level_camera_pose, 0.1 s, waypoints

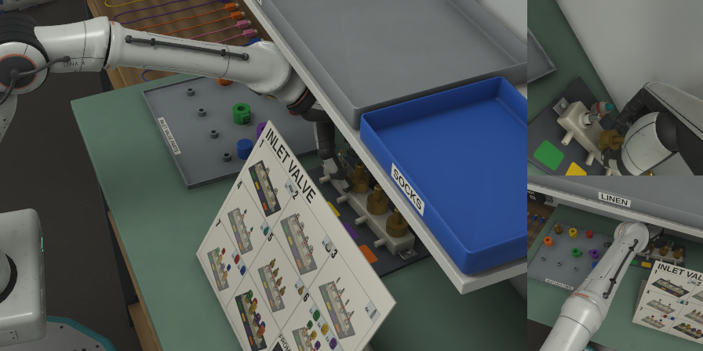R 149 1065 1155, 22 89 -39, 89 -2 46, 15, tips 20 40 176, 22 90 178, 9 62 91, -14 58 81, -31 59 73. Base. Camera 1130, -2 68 74, 100 3 0
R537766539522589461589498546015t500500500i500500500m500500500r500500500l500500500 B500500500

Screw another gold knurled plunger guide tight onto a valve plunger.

R538766539509590456599497514000t503518495i503482495m500502499r499502499l500500499
